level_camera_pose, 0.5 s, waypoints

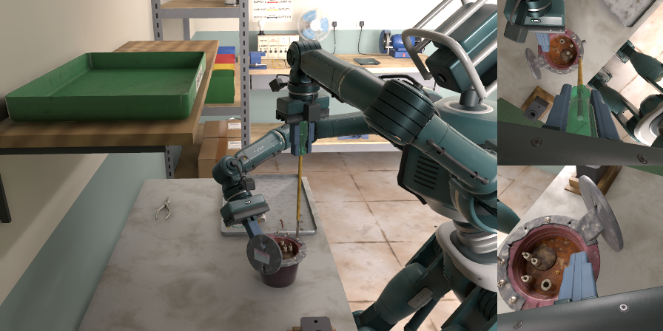R 25 603 920, 40 69 -60, -77 -10 -63, 0. L 117 369 960, 0 100 1, 88 0 47, 23. Base. Camera 703, 0 39 92, 100 1 0
R506651480540569440423490437000 L529592490500600501588500547023 B500500500

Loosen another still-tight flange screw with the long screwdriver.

R506652480540570441422491438000 L529593490500600501588500547000
